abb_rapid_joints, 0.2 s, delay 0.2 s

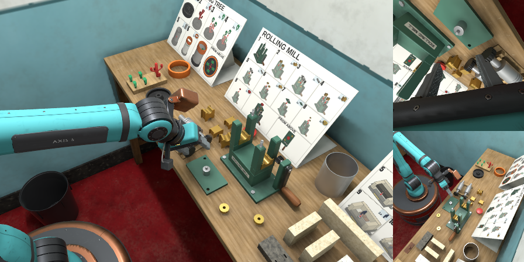R joints 15 -17 124 7 40 -68, 580 -117 120, 55 -6 -83, -62 63 -46, 60. Camera 226 -553 800, 43 53 -73, 77 -64 0
MoveAbsJ [14.7,-16.9,123.6,7.3,40.3,-68.4], vmax, fine, tool0;
g_MoveTo 60.0;

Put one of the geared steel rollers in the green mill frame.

MoveAbsJ [-0.5,-17.3,125.3,-2.2,43.3,-81.1], vmax, fine, tool0;
